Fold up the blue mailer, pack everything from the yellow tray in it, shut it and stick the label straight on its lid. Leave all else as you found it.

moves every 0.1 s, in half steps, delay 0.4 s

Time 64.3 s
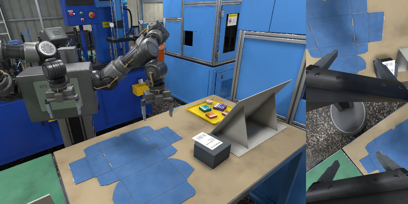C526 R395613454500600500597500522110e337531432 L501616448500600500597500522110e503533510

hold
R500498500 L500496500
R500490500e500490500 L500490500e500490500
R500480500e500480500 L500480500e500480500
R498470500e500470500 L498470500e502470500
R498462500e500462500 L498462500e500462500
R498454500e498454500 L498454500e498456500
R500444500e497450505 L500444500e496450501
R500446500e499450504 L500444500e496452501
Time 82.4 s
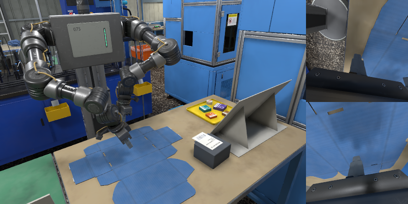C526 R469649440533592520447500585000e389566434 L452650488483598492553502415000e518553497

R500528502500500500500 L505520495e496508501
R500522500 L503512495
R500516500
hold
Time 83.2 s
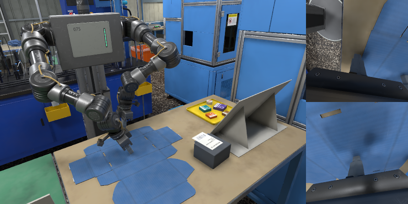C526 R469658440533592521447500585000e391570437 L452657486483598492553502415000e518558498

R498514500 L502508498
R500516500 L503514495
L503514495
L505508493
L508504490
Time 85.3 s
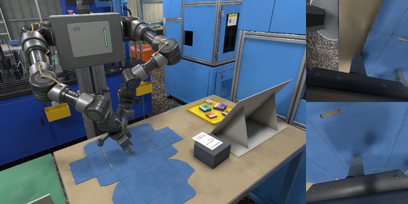C526 R469658440533592520447500585000e391570437 L455652483483598492553502415000e520553498

L523484461e504474497
L524492458
L526498456
L526508456
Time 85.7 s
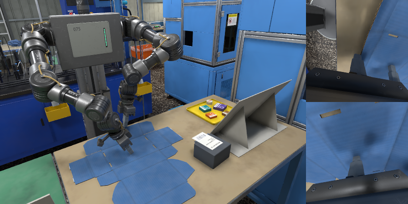C526 R469658440533592520447500585000e391570437 L457645479483598492553502415000e521548498

L528514456
L528518458
L528522458
L526526464
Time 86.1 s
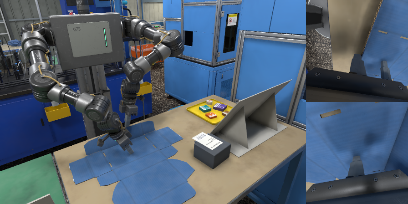C526 R469658440533592520447501585000e391570437 L461642472483598492553502415000e522544498

L522532469
L517536474
L516540478
L511538485
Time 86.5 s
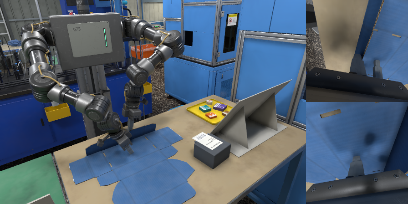C526 R469658440533592520447500585000e390570437 L466645465483598491553502415000e522545498

L510536488e489516496
L509532492
hold
hold
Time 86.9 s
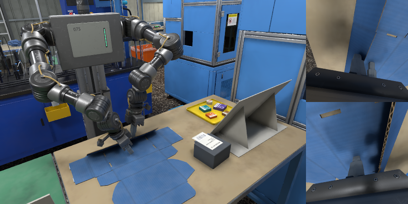C526 R469658440533592520447500585000e391570437 L469650459484598491553501415000e521548497

hold
hold
hold
hold
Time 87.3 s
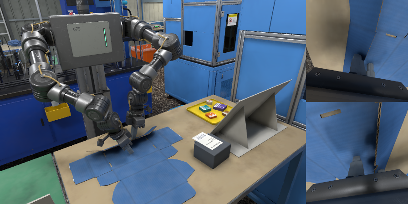C526 R469658440534592520447501585000e391570437 L470651458484598491553501415000e520548497

hold
hold
hold
hold
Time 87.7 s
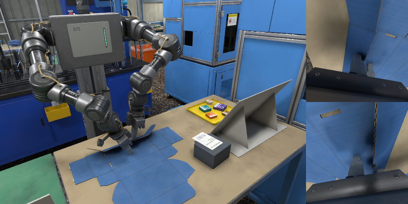C526 R469658440534592520447501585000e390570437 L470652458484598491553501415000e520549497

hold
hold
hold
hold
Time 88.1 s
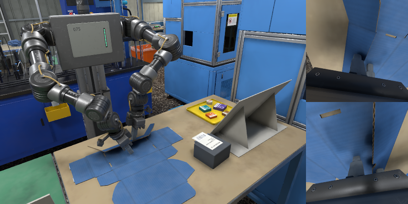C526 R469658440534592520447501585000e390570437 L470652458484598491553501415000e520549497

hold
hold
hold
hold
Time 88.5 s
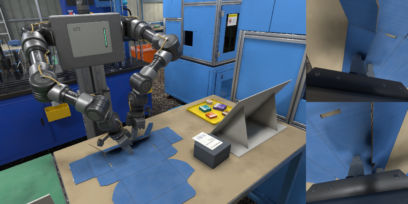C526 R469658440534592520447501585000e390570437 L470652458484598490553500415000e520549497

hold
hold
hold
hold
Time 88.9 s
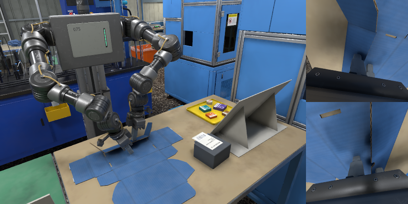C526 R469658440533592520447500585000e390570437 L470653458484598490553500415000e520549497

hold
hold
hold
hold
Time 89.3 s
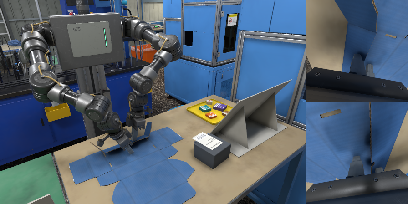C526 R469658440533592520447500585000e390570437 L470653458484598490553500415000e520549497

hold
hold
R498516502 L498492509
R498514502 L495470513
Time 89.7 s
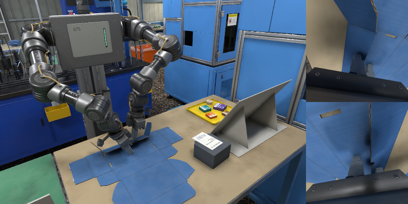C526 R469658440533592520447500585000e390570437 L470653458484598490553500415000e520549497

R498512502 L491450516
L493442516500502500500
R496510503 L500444512500510498500
R496506503 L514454509497522496500
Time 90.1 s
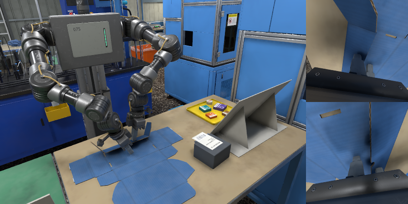C526 R469658440533592521447500585000e391570437 L470652458484598490553500415000e520549497

R494494501 L537468501495542493500e516456507
R492480500 L556482495492558489500e516456509
R488458492498496500500 L565492489491568487500
R481446485494486499500 L567494489491570487500
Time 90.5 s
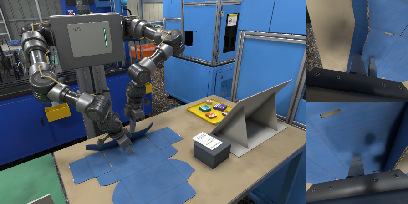C526 R469658440533592521447500585000e391570437 L468641462484598491551500414000e523542498

R467448470481464498500 L569494488491572487500
R455458456471440498500e476440464 L569494488491574487500e520486516
R446466443463422499500 L571494488493574487500e519486515
R443468440461414500500 L571494490493572487500
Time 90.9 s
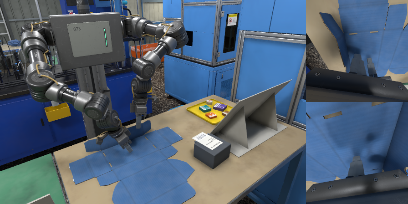C526 R467654440532592521446500584000e388568435 L478637461487599491517494402000e526533499

R441470440462410502500 L569494488495570487500e515486511
R439472439462408505500 L567498489495566487500e515498513
R441472438465408509500 L563508487498558488500e510506508
R443474438467410511500 L561516490500548488500
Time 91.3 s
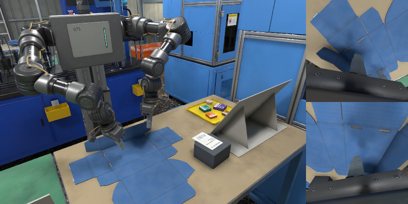C526 R461645433528595516425512565000e383557428 L490636459491599491473489404000e530530502

R449488439474422511500 L557526489500536490500e502524502
R455506440478438513500 L553532487502526489500e500540502
R466532440484458513500 L547546491502514491500e498554498
R476550442488476513500 L545550489503506493500
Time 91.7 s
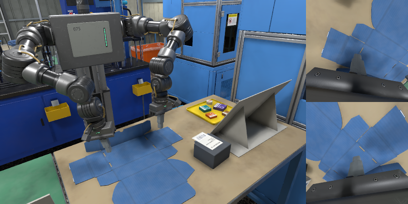C526 R447639419518598504402519495000e380544424 L506635456496600491428491431000e532528505

R482564438492490512500 L545554491503502493500
R485570444494498509500 L541552492503500493500
R491548463 L525534495e489532494
L509512496502500498500e494518499
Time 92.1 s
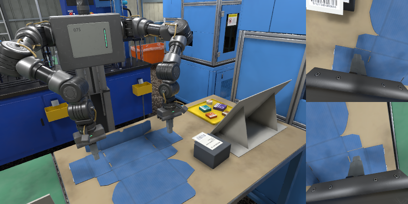C526 R438639407510599495413507451000e380539423 L516641454501600493416497446000e532535505

hold
hold
hold
R504522501498502500500 L499522494
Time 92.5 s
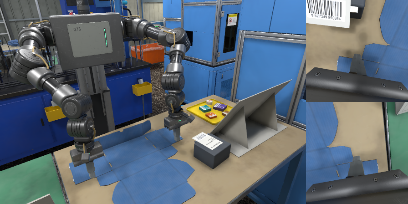C526 R435651397505600491416499446000e387547427 L524651452504600495415501447000e529543503

R506540501498504502500 L496540489
R507542505 L492544489500502500500
R507526503 L492530491
R505516503 L495516497
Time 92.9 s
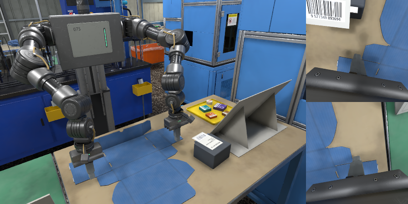C526 R435651396505599491415499447000e387547427 L524651452505600496415502447000e529544503

R505508505 L493506497
R509502506 L491500494
R514502509 L486502491
R514502507 L488502492
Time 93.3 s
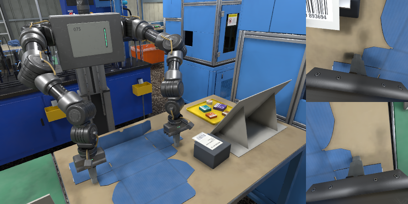C526 R436658397503599490414498448000e391553430 L523658450505600496415502448000e524549501

R514500507 L488500492
R514496507 L488496492
R514490509 L488490492
R514480509 L486480493
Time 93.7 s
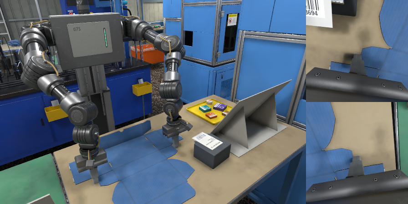C526 R437659397503599489414497449000e392554432 L522659449506600496415503448000e523550500

R516472511 L482470493
R519466513 L480464490
R524464516 L477464486
R526464517 L474466483
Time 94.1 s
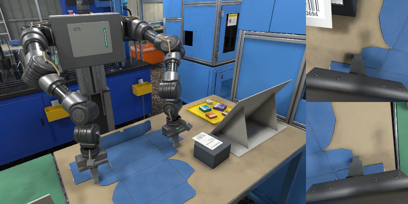C526 R437658397502599489414496449000e393554432 L522659449507600497415504447000e523550499

R530468518 L470468482
R533474520 L467472480
R535478522 L465476478
R537482523 L463482477
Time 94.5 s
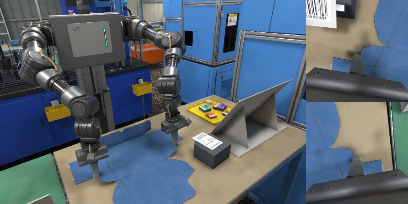C526 R439652398502599488414495449000e392549430 L521652448507600496415504447000e524545499

R539490523503500495500 L461488477
R539496521505500493500 L460500475495500507500
R537500521506498489500 L460504475492500512500
R537508523509498486500 L461510477491500514500
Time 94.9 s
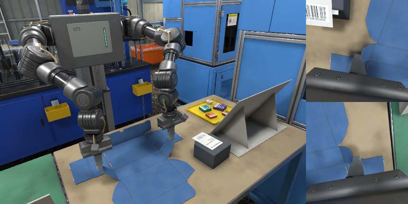C526 R443645401502599489414496449000e394544430 L516645446506600496415503448000e523541498

R540514525511498484500 L461514477489502516500
R537522523511498484500 L463524477489502516500
R535528520511498482500 L465528478489502518500
R528532517509498484500 L472532481491502516500
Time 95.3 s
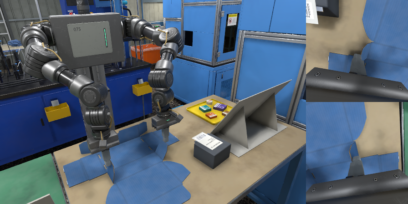C526 R450644405505599491414500448000e396544431 L510644442503600494415500448000e520541496

R521534512507498486500 L479532486491500514500
R514532509506500489500 L484532491494500509500
R509530506 L493530495495500505500
R505526505502500498500 L493526497
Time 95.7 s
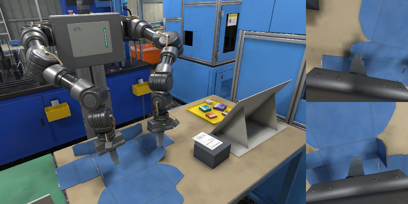C526 R458648410518598499416515447000e396549432 L501648437491599487415485449000e520546497

R505522503 L495522497
R502516502 L496516499
R500510500 L498510500
hold
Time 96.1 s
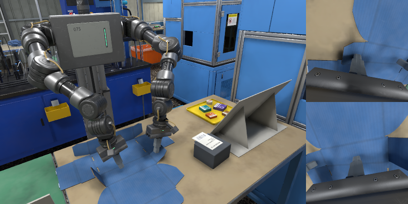C526 R462654412525597503418523448000e396555434 L498654434484597482416477450000e519552498

hold
hold
hold
R500502500 L502498502
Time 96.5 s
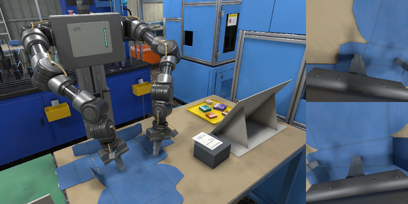C526 R462658413525597504418523448000e398558436 L497658434483597482416476451000e518555497

R500506500 L516486509505498493500
R500510500 L533474520509498486500e507466495
R500512500 L546476526513498481500e502460491
R500516500 L551488531514498479500
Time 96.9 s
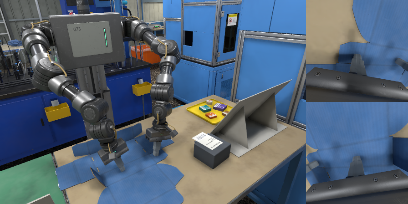C526 R462658413525597504418523448000e398558436 L497658434483597482416476451000e518555497

L553498532514498479500
L551502531514498479500
R500516500500500500500 L532514518509500486500
L511524504
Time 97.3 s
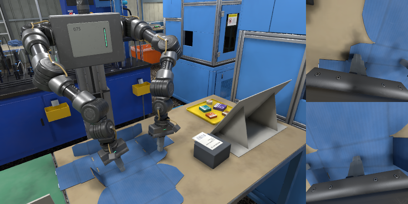C526 R462658413525597504418524448000e398558436 L504654438493599488415488449000e519550497

L497530496
L493526493
L494516491
L495510493
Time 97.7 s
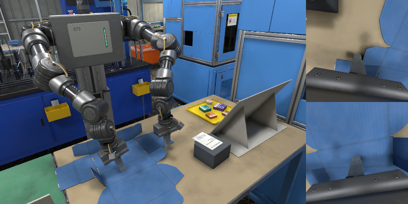C526 R462658413526597504418524448000e398559436 L512655444505600495415501448000e518548495

L492504491
L488504490
L488502490
L492500491
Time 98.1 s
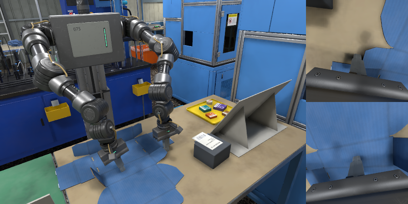C526 R462658413526597504418524448000e398559436 L511659443505600495415502448000e515552494

L493496493
L495490493
L493482493
L492476491
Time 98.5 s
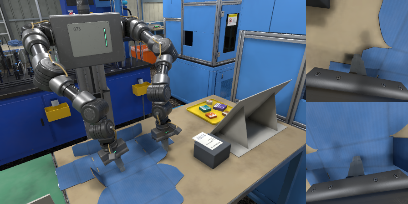C526 R462658413526597504418524448000e398559436 L509659442506600495415502447000e513552494

L490470492
L488466490
L485466489
L483468485
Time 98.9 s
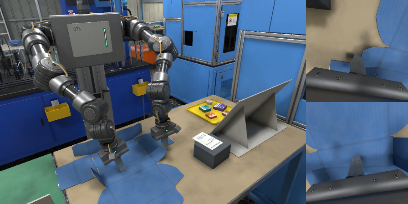C526 R462658413526597504418524448000e398559436 L509656442506600495415502448000e513551493

L478470484
L476474482
L474480481
L471484477
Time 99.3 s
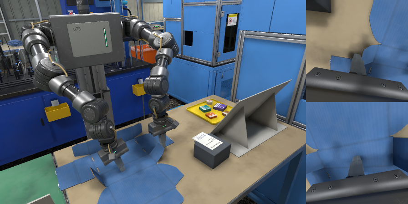C526 R462658413526597504418524448000e398559436 L506649440505600495415502448000e514546493

L467494476499500504500
L466504474496500509500
L462514475493500514500
L462518473489502516500
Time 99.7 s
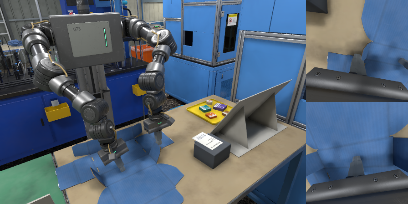C526 R462658413526597504418524448000e398559436 L502645438505600495415502448000e512542491

L466524474489502518500
L469530476489502518500
L474536481491500516500
L479536486491500514500
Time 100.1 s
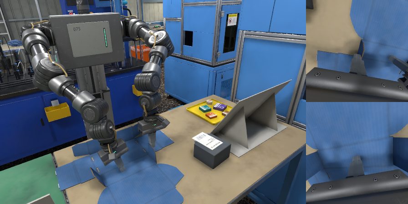C526 R462658413526597504418524448000e398559436 L493644432499600491415494448000e509543489

L485536489494500509500
L492534491495502507500
L495530493
L497526495
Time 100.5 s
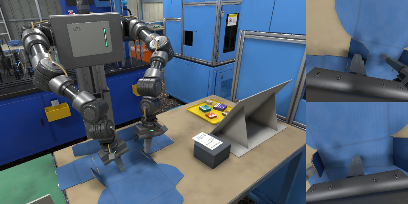C526 R462658413526597504418524448000e398559436 L487650428487598484416481449000e509549490

L497518496
L501512496
hold
L502506498
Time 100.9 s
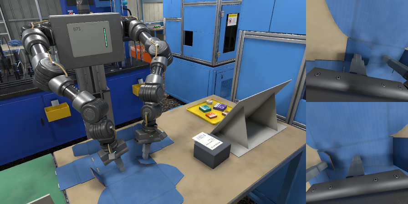C526 R462658413526597504418524448000e398559436 L485656427483597482416476451000e508555491

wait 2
R495476497497500507500 L502510498
R489438494492502512500 L502512498
R485406489491502514500e492414469
R479410488491502514500
